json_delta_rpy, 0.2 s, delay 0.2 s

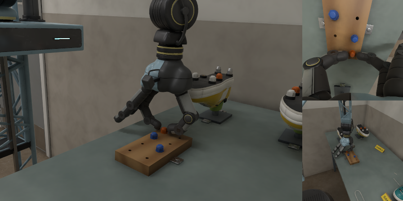R 535 158 830, 0 0 -100, -100 -1 0, 19, tips 0 -23 157, 30 120 161, 0 19 160, -30 125 157. Camera 819 -349 1083, -52 80 -30, 83 55 6

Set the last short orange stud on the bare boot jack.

{"arm": {"grip": 0.05, "thumb": {"thumb_x": 0.0, "thumb_y": 1.3, "thumb_z": 0.0}, "middle": {"middle_x": 0.0, "middle_y": -2.2, "middle_z": 0.1}}}
